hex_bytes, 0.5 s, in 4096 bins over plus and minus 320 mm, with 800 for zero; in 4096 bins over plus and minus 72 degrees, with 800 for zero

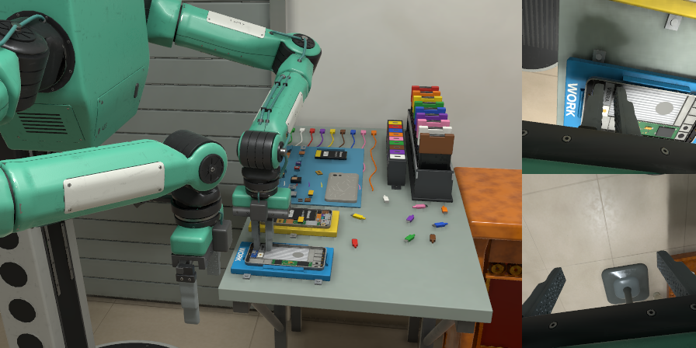R -101 518 732, 0 100 0, 18 0 98, 110. L -15 637 1056, -1 100 1, 99 1 -17, 13. Base. Camera 666, -1 41 91, 100 3 0

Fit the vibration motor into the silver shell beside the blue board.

8008008008008008000007F783F7D7800800800E0A800800800
